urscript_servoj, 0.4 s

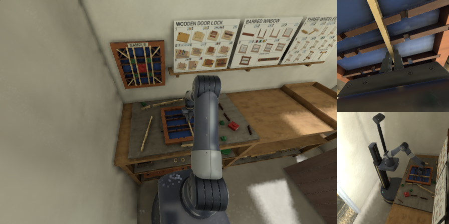R joints 11 61 69 -2 62 -11, 549 -100 49, -20 1 -98, 1 -100 -1, 9. Torso joints 545. Base. Head -8 48. Camera 20 141 769, 66 -10 -74, -15 -99 0
servoj([0.1896, 1.0573, 1.2031, -0.0322, 1.0795, -0.1840])
rq_move(234)
set_torso([0.545])
set_base([0.000, 0.000, 0.0000])
set_head([-0.1476, 0.8365])

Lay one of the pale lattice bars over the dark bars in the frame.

servoj([0.1905, 1.0637, 1.1999, -0.0244, 1.0786, -0.1901])
rq_move(204)
